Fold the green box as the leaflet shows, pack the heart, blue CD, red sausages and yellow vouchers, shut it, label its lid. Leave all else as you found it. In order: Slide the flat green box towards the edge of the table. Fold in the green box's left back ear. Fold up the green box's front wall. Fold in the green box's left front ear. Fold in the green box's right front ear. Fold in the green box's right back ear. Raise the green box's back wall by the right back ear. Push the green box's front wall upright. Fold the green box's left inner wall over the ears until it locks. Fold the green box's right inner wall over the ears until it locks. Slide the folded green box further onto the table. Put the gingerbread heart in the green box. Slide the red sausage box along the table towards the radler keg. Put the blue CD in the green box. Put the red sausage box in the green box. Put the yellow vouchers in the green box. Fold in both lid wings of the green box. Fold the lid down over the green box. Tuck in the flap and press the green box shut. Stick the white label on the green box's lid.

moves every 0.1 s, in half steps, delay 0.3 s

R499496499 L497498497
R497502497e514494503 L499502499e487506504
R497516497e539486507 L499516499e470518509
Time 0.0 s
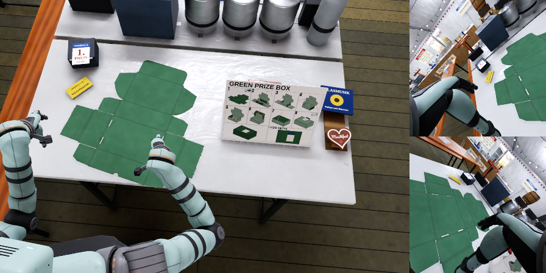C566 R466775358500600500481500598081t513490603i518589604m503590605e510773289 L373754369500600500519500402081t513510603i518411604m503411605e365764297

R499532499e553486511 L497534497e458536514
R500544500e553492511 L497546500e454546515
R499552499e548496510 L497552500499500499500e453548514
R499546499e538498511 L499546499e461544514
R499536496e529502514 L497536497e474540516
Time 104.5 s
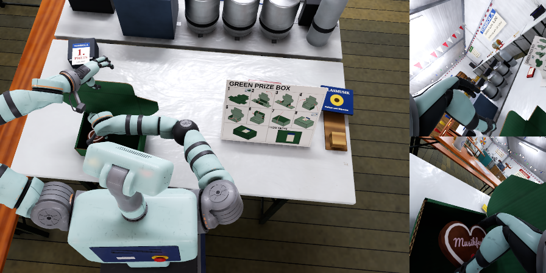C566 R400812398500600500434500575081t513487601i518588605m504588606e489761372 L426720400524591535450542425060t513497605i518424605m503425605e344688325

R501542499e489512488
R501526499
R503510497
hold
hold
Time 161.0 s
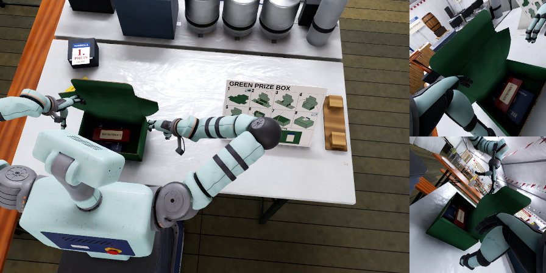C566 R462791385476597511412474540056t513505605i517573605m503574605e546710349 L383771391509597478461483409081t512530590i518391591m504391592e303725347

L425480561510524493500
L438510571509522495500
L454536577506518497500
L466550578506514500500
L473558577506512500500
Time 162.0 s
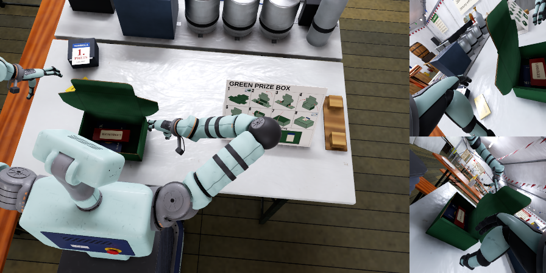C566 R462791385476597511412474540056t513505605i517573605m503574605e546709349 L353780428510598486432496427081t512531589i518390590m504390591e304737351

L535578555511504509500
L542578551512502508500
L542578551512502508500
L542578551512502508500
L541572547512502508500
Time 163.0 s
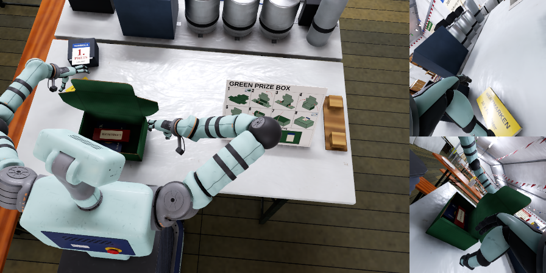C566 R462791385476597511412474540056t513505605i517573605m503574605e546709349 L365816455500600500428500430081t512531589i518390590m504390591e326762371

hold
hold
L503496497
hold
hold
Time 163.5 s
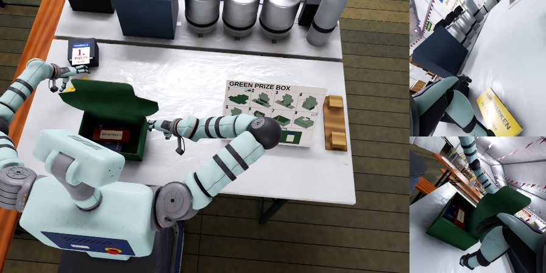C566 R462791385476597511412474540056t513505605i517573605m503574605e546709349 L365816455500600500428500431081t512531589i518390590m504390591e326762371

hold
L501522499500502500500e511508506
L503548500
L501556499500502500500
L499550499
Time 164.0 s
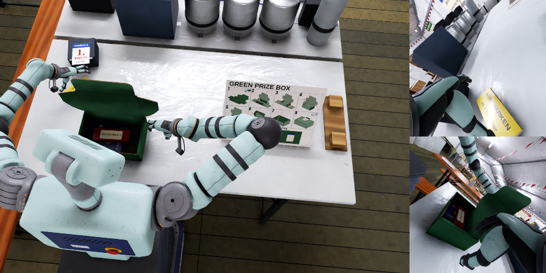C566 R462791385476597511412474540056t513505605i517573605m503574605e546709349 L365818455500600500428500431081t512531589i518390590m504390591e327762372

L500530497
hold
hold
hold
hold
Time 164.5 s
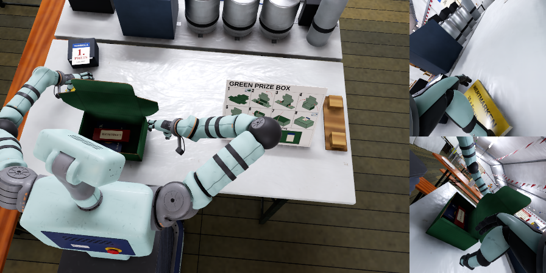C566 R462791385476597511412474540056t513505605i517573605m503574605e546709349 L365829456500600500427500432081t512531589i518390590m504390591e331768372

hold
Lt500496504i500505504m500505504
hold
Lm500504504
Lt500497502i500504503m500504503
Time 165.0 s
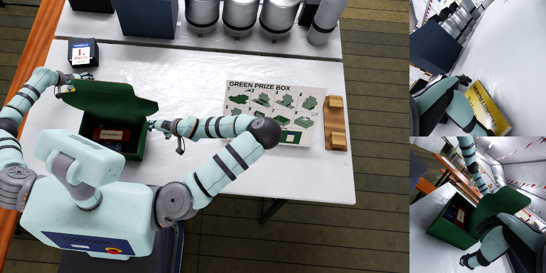C566 R462791385476597511412474540056t513505605i517573605m503574605e546709349 L365829456500600500427500432081t512531589i518390590m504390591e331768372

Lt500498502i500504503m500504504
Lt500498502m500504504
Lt500497502i500503503m500504504
Lt500497502i500503503m500506504
Lt500496502i500504503m500506503
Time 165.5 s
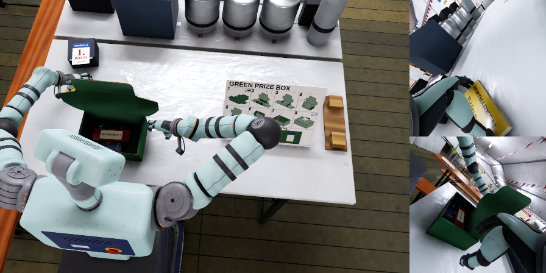C566 R462791385476597511412474540056t513505605i517573605m503574605e546709349 L365829456500600500427500432081t513526594i518398596m504397598e331768372

Lt500497502i500503501m500507503
Lt500502498i500501500m500507503
Lt500499500i500503501m500502500
Lt500495502i500505502m500503500
Lt500491505i500507504m500505501
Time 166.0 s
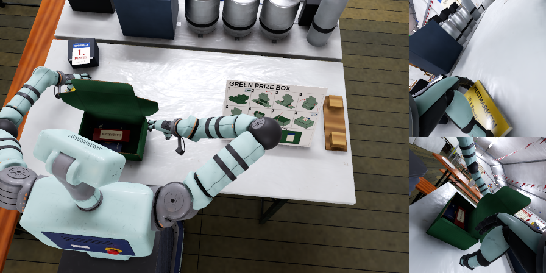C566 R462791385476597511412474540056t513505605i517573605m503574605e546709349 L365829456500600500427500432081t513524596i518401598m504401601e331768372

Lt500491505i500508504m500506502
hold
Lt500493503
hold
hold
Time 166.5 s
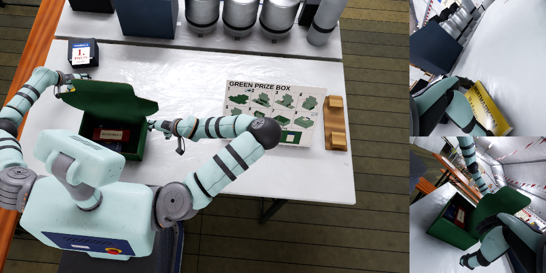C566 R462791385476597511412474540056t513505605i517573605m503574605e546709349 L365829456500600500427500432081t513522597i518402599m504402601e331768372

hold
Lt499495502m500506501
hold
hold
hold
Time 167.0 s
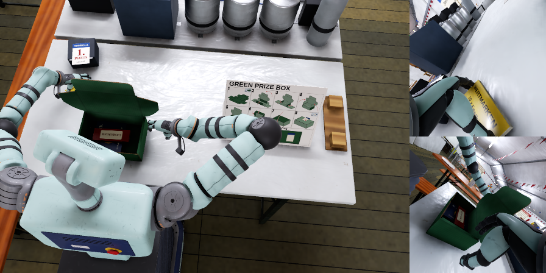C566 R462791385476597511412474540056t513505605i517573605m503574605e546710349 L365829456500600500427500432081t513521598i518401599m504402601e331768372

L501492499
L499478496
L493446487t499496501m500507502
L487422471500502500500
L474426445500504500500
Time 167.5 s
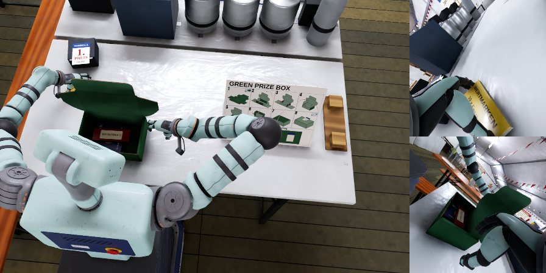C566 R462791385476597511412474540056t513505605i517573605m503574605e546710349 L365827455500600500427500432081t513521598i518401599m504402601e330767372

L463442425500506500500
L458452416500506500500
L460458415499506499500t498498501m500508502
L460458415499506499500e445448434
L460456415499506499500e452440436
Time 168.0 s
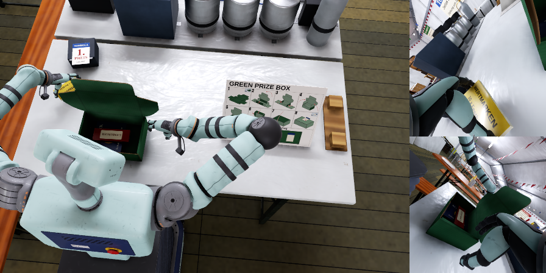C566 R462791385476597511412474540056t513505605i517573605m503574605e546709349 L357811440499600501425500434081t513520598i518401599m504402601e312756359

L460456415499506499500
L461456413499508499500
L471458412497512500500
L488466413497516500500
L527482423499522499500
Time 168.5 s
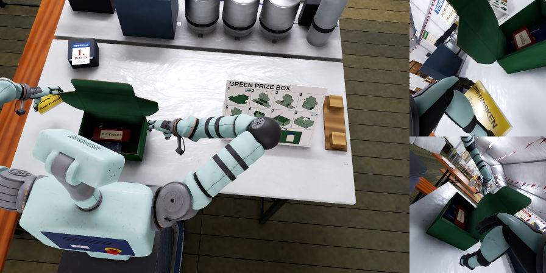C566 R462791385476597511412474540056t513505605i517573605m503574605e546710349 L348801420500600501422501438081t513521598i518401599m504402601e300743344

L565498438499526499500
L585506457499522499500
L596508474499514499500
L600508484
L601506489
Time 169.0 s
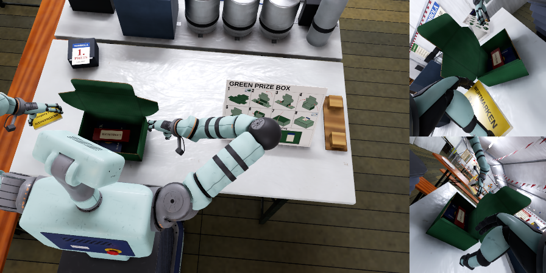C566 R462791385476597511412474540056t513505605i517573605m503574605e546710349 L357797400500600500411500454081t513521598i518402599m504402601e297730333

L601506489500500500500
L601506489
L599506490
L599508490
L599508490
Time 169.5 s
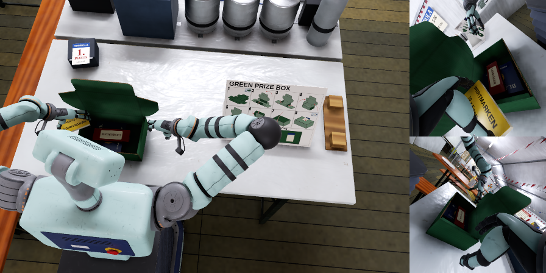C566 R462791385477597511412474540056t513505605i517573605m503574605e546709349 L384800397500600500410500457081t513521598i518402599m504402601e303747347

L594506490
L557502491
L517498495
L500496497
hold
